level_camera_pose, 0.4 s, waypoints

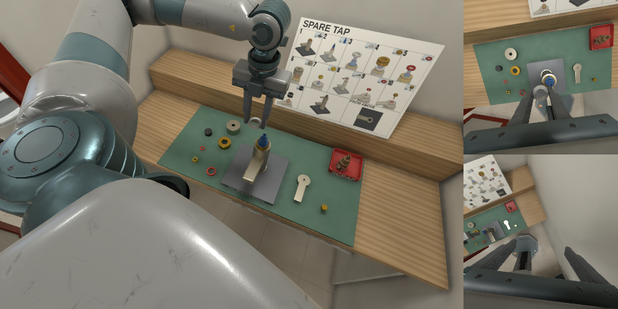R 417 -59 94, 12 99 -7, 54 -12 -83, 128. L 67 453 424, 0 100 0, 91 0 -42, 40. Base. Head 44 56. Camera 717, 0 83 56, 100 0 0
R604485273512599493554488417128 L517613356500600500591500458040 B500500500 E500500

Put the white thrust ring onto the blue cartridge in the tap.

L525621354500600500591500458032 E499500
